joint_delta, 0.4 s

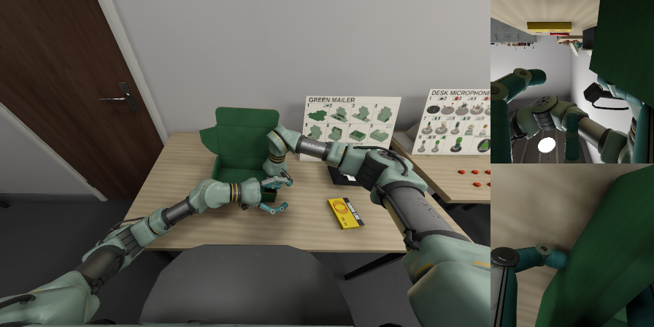R joints 75 23 -86 83 -136 104 121, 545 -110 808, 0 0 -100, 8 100 0, 7, tips 0 -14 129, 8 7 130, -8 7 129. L joints 36 24 -58 111 -115 37 81, 430 -123 913, 16 -97 -18, 84 23 -49, 69, tips 0 41 145, 37 -21 146, -37 -22 145. Torso joints 340. Base. Head 1 45. Camera 107 1 1377, 70 1 -71, 1 -100 0

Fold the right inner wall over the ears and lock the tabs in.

R492497499490498492497493t500509497i490492492m509492493 L484499490468544481444502t500504500i500500500m500500500 B500500500 E500500
